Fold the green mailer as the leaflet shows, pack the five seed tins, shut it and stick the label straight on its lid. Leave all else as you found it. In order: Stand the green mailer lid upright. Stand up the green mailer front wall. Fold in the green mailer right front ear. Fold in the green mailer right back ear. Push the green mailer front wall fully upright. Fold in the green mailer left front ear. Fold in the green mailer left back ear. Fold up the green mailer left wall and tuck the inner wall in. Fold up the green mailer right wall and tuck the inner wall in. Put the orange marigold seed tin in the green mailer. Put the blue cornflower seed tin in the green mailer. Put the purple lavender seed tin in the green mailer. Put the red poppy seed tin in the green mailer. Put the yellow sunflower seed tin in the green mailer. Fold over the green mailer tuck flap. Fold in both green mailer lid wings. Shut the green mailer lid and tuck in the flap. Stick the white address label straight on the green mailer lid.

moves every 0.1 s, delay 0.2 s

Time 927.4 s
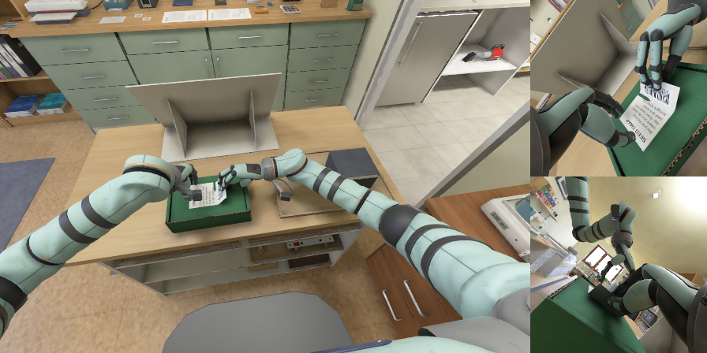C552 R474625336426565482435424495000t514534604i517542605m504543604e572602298 L454622333500600501501501400036t513485605i518436606m504436606e396596265 E492550

L502506500
L504513500501500501500
L504513500
L503511500
L501508499
L501507498i500499500m500499500
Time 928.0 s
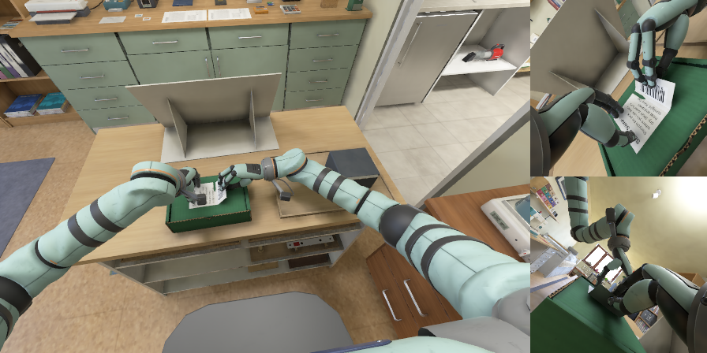C552 R474625336426565482435424495000t513534604i517542605m504543604e572602298 L455628334500600501500501400036t513485605i518437606m504437606e397598264 E492550

hold
L500507499
L500507499t500501500
hold
Li501499500
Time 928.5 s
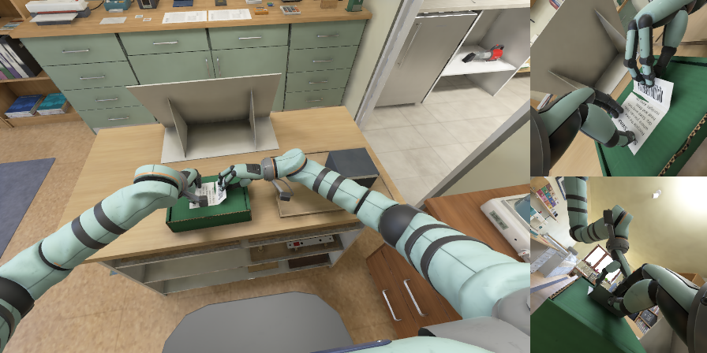C552 R474625337426565482435424495000t513534604i517541605m504543604e572602299 L455628335500600503501503400035t512485604i517437605m503437605e397599264 E492550

hold
Rt501511496i500492497m500498499
Rt500505499i500497499m500499500 Lm500499501
Rt500499500i499500500m500501500 Li501499501
Ri500501500 Lm500498501
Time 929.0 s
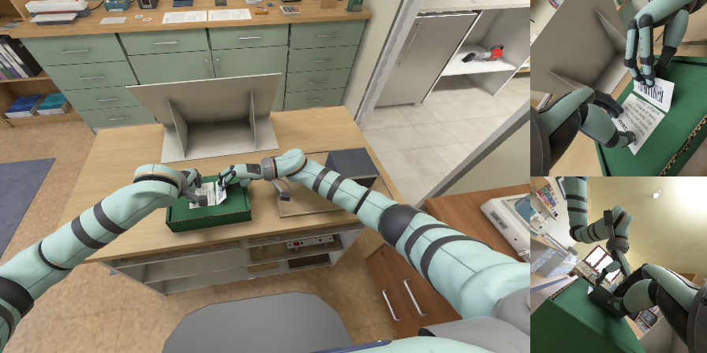C552 R474625337426565482435424495000t513534604i517542605m504544604e572602299 L455628335500600503501503400035t513485604i518437605m504437605e397599264 E492550

Rt500498500i500503500m500502500
Rt500498500i500504500m500503500
Rt500495500i500505500m500505500 Lm500498501
Rt500493500i500508500m500506500 Li501498501
Rt500492500m500505501
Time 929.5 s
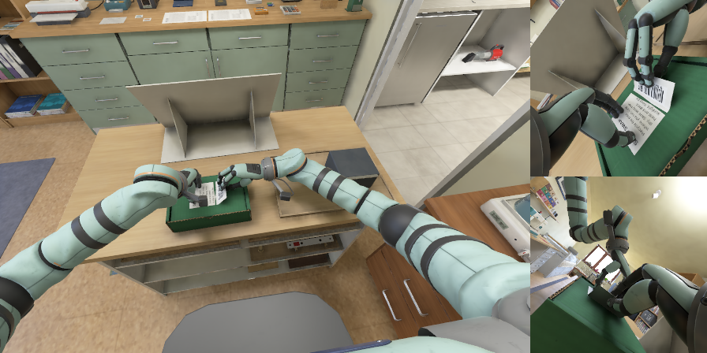C552 R474625337426565482435424495002t513531604i517545605m504546604e572602299 L455628335500600503501503400035t513485604i518437605m504437605e397599264 E492550

Rt500493500
Ri501502500
R502499501 Lt500501501
R505499501m500501500 Lm500497502
R509499502t501500500
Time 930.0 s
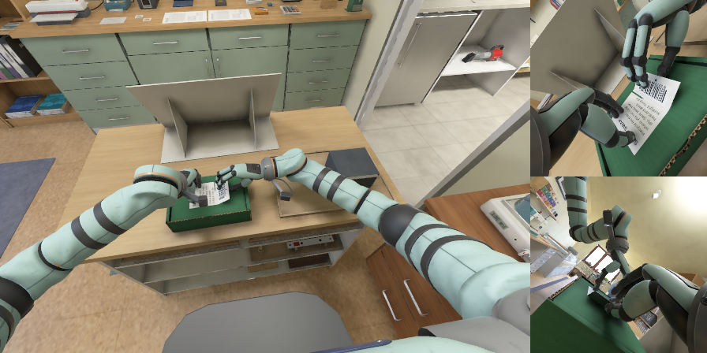C552 R474625337426565482435424495018t512522604i517552605m504552605e572602299 L455628335500600503501503400035t513485604i518437605m504437605e397599264 E492550

R514498503t501501500 Lm499497501
R521496504t501501500
R526494504t501501500 Li499498500
R528484504t501501500 Lt497501500
R528472503500501499500t501502500 L498507498i498500500
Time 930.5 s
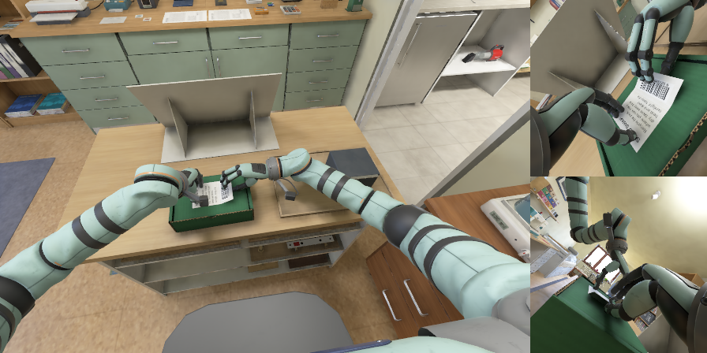C552 R480625338426565482435424495017t512523605i518552605m504553605e577602298 L456628334501600503500503400037t515485605i519435606m504436605e398599264 E492550

R532472497501508494500t500503500 L503501499t497501499
R539476493502518487500e559483480 L510493501i498501500m500499501
R544478489502522485500e563471477 L518491502
R546480487503521486500 L523494502t501500500i500501500m501501500
R541483487502518488500 L518501501m501502499
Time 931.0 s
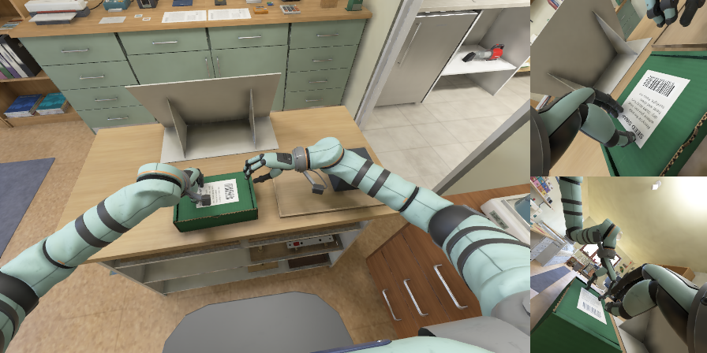C552 R499613337434575497425434507014t513525605i518552605m504553605e604591290 L459627334500600502500502400038t512485604i517435606m503434606e401599267 E492550

R533486490501515491500 L507506500
R518490494501509495500 L500507500
R504495497500503498500 L498508499
L498507499
hold
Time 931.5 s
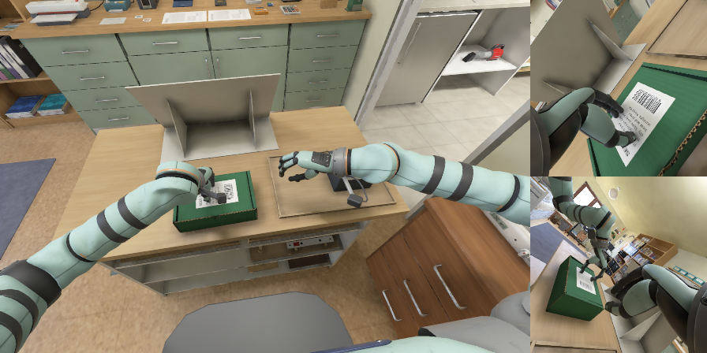C552 R516607334449585517419447525014t513526604i518552605m504553605e620571287 L464628336500600502501502400036t513485604i517436605m504436605e404601269 E492550

L504500500
L511493501t500499500i501500500
L519491503i501500500
L523494502
L517500500
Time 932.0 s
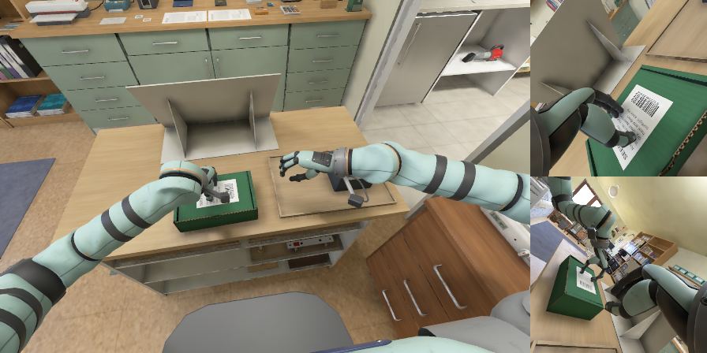C552 R516607334450585516419447526014t513526604i518552605m504553605e620571286 L468627337500600502501502400036t513485604i518436605m504436605e409601272 E492550

L506505499
L500508499
L498508499
L498507499
L498506499
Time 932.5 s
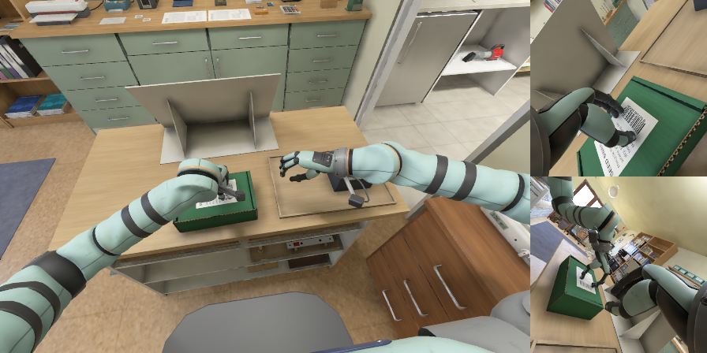C552 R516607334449585516419447526014t513526604i518552605m504553605e620571287 L473628338500600502501502400035t513485604i518437605m504437605e412602273 E492550

L495492498i499499501e496496503
L489475497e492491506
L476468495501506499500
L461472491503514499500i500501500
L451477488504518499500
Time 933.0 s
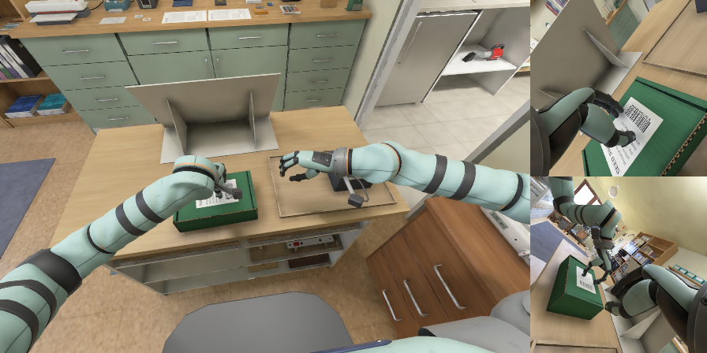C552 R516607334449585516419447526014t513526604i518552605m504553605e620571286 L470622336500600502499502400036t513485604i517436606m504436605e406599272 E492550

L448480487504518498500
L449482488504517498500
L449483489504517499500
L450484490504517499500
L452484490504516499500e473472461
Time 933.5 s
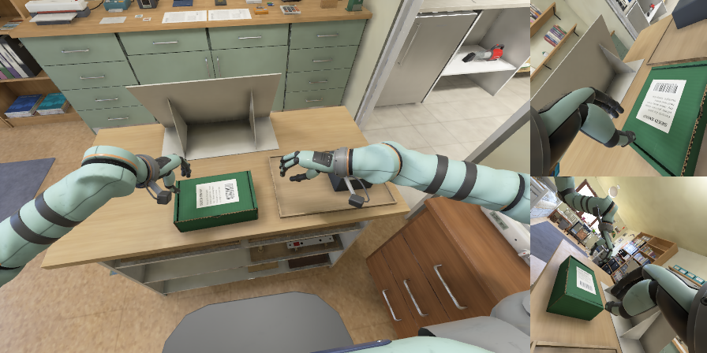C552 R516606334449585516419447526014t513526604i518552605m504553605e620571287 L444611331504599509468510406036t513485604i517437606m504436605e381585253 E492550

L457485491504514499500
L465487492504512499500
L478492495502507499500
L492496498
hold
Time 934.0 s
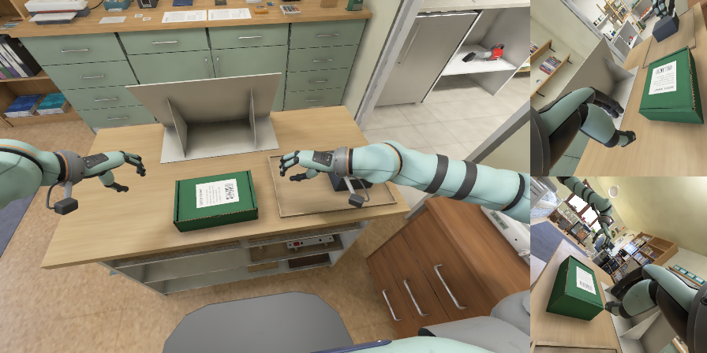C552 R516606334449585516419447526014t513526604i518552605m504553605e620571287 L422604327509598515445518418036t513485604i517437606m504436605e371572237 E492550

hold
L520504503498494501500
L540509507496487501500e513519530
L551510509496484502500e521528539
L554511510496483502500e529529545
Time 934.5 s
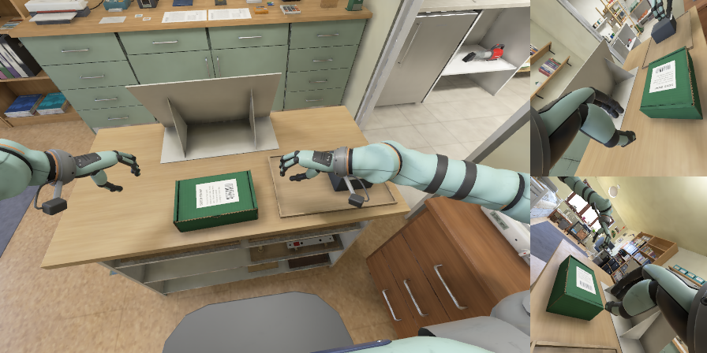C552 R516606334450585516419447526014t513526604i518552605m504553605e620571287 L427605328508599513449515415036t513485604i517437606m504436605e373576244 E492550

L555511510496482501500e536528548
L556510509496482501500e543526548
L555510509497482502500e550523547
L553511509497482502500
L549516508497485501500
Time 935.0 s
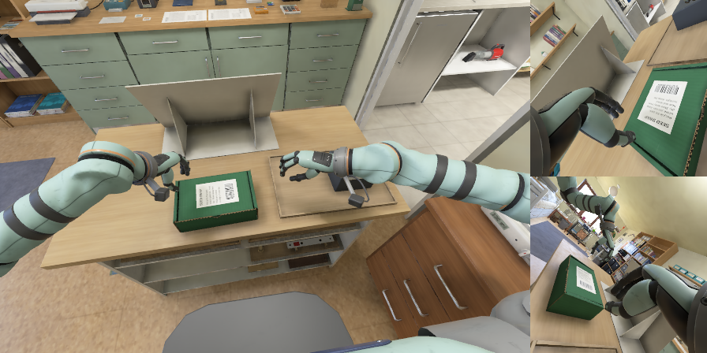C552 R516606334450585516419447526014t513526604i518552605m504553605e620571286 L456612334503600506480506402036t513485604i517437606m504436605e394591269 E492550

L541521507497488501500
L525525503498493501500
L511525500
L502519498
L499511498
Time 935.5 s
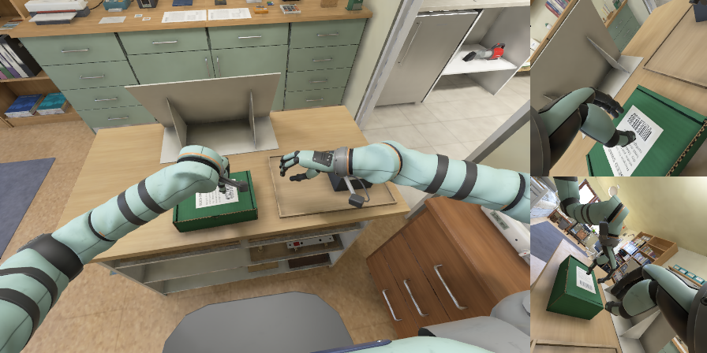C552 R516606333449585516419447526014t513526604i518552605m504553605e619571286 L476624338499600501502501400036t513485604i517437606m504436605e413598278 E492550

L499508499
L499507499
L499508499i501499500
L499506499
L499499499
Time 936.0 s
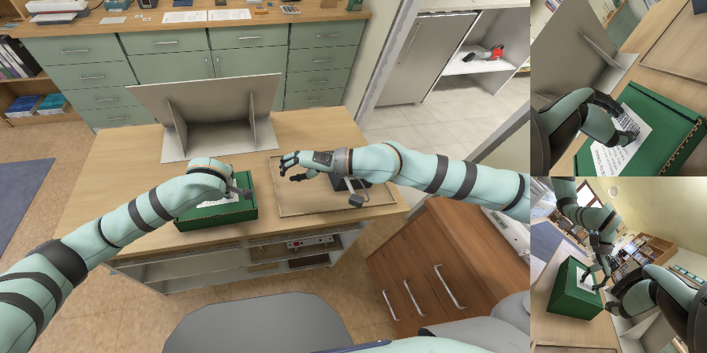C552 R516606334449585516419447526014t513526604i518552605m504553605e620571287 L477628338500600502502502400035t513485604i517437605m504436605e413599278 E492550

L497490498i501498500
L489475497500503500500
L478463494502506499500i500499500e475483499
L462468489503511499500i500501500
L447477486504515499500
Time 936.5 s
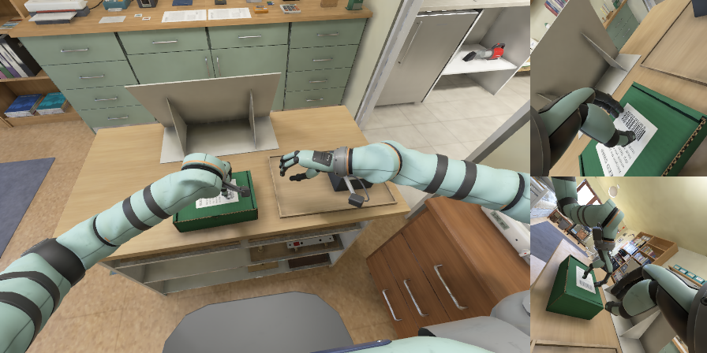C552 R516606333449585516419447526014t513526604i518552605m504553605e620571286 L473621337500600502499502400036t513485604i518436605m504436605e408596276 E492550

L441482486504516499500
L440482487505517499500
L441483487505517498500
L443483487504517498500
L450484489504515499500e472467456
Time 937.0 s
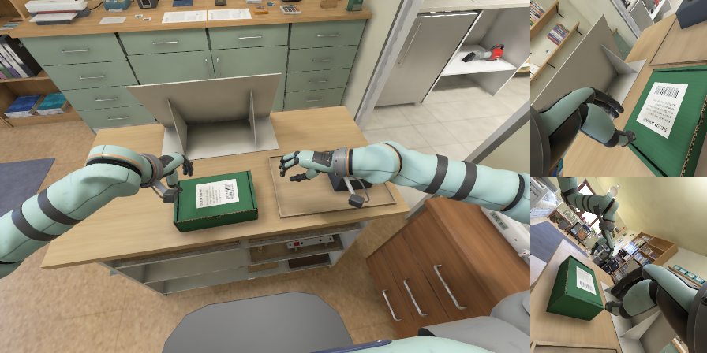C552 R516606334449585516419447526014t513526604i518552605m504553605e620571286 L445610331504599511471511405036t513485604i518437605m504436605e379581254 E492550

L459487491504511499500
L477492495502506500500
L492496499
L499498500500500500500
hold
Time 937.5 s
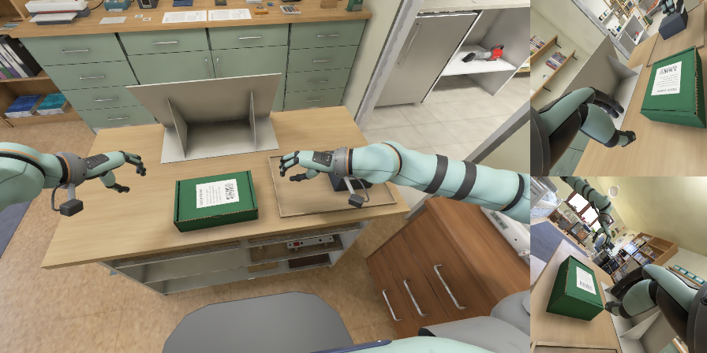C552 R516606334450585516419447526014t513526604i518552605m504553605e620571287 L425604327508599515452517414036t513485604i518437605m504436605e370570239 E492550

R502498499t500497500i500503500m500503500 L500499498t500503500i500497500m500497500
R507496498t500491500i500509500m500509500 L495498496t500509500i500491500m500492500
R512495498t500486500i500514500m500514500 L489496494t500512500i500488500m500489500
R515495498t500483500i500517500m500515500 L486495493
R517494499t500485500i500515500m500515500 L485495493
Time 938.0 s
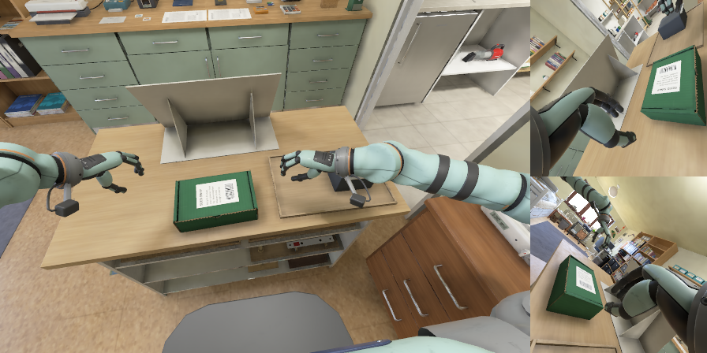C552 R518606334450585516419447526025t513521605i518558605m504558605e622570284 L423603326508598515453517414046t513489605i518431605m504431605e369568236 E492550

R516494499 L485496493
R515495499 L487496494
R513496499 L488496494
R511496499t500499500 L490497495
R506497499 L495498497
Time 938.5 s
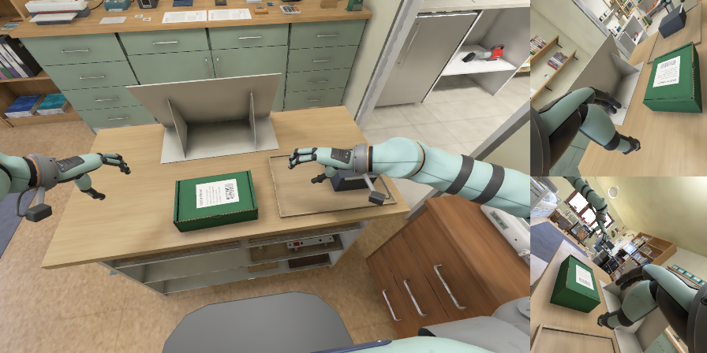C552 R527603334450585516419447526059t513504605i518575605m504575605e626569278 L415602323508598515453517414059t513497604i518424605m504425605e368562230 E492550

R502498499
L500498499
hold
hold
hold
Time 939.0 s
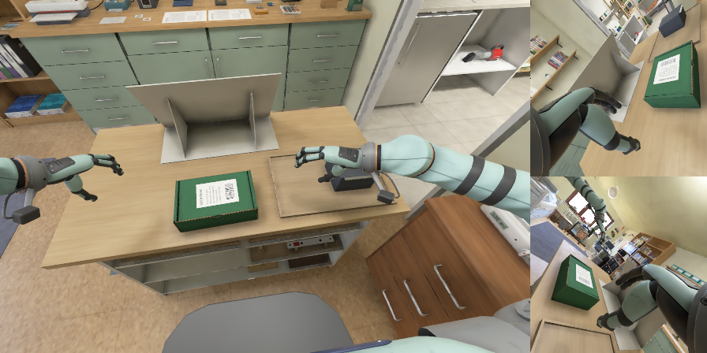C552 R529603334449585516419447526060t513503605i518575605m504576605e626569277 L413601322508599515453517414060t513497604i518424605m504425605e367561229 E492550

hold
hold
hold
hold
hold
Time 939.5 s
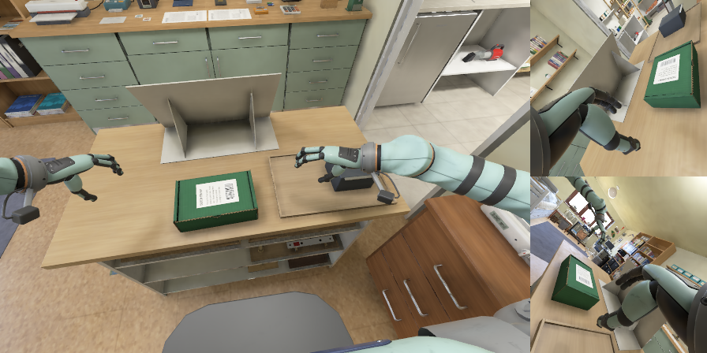C552 R529603334450585516419447526060t513503605i518575605m504576605e626569277 L413601322508599515453517414060t513497604i518424605m504425605e367561229 E492550

done
